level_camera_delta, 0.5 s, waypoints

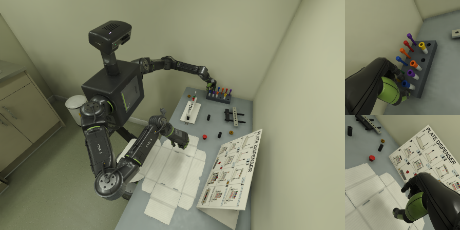R 47 724 481, 0 100 0, 100 0 1, 28, tips 15 17 124, 15 76 125, 6 43 74, -10 40 66, -21 39 59. L 323 813 1075, 0 100 0, -87 0 -50, 14, tips 15 -26 124, 15 -67 126, 6 -44 74, -10 -40 66, -21 -39 59. Base. Camera 897, 1 72 70, 100 -1 0

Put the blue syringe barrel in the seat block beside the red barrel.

R500499500500500500499t500499500i501500500m500500499r500501499l501500498 L500508500500500500487t500492500i501512500m500500500r500499498l500500500 B500500500
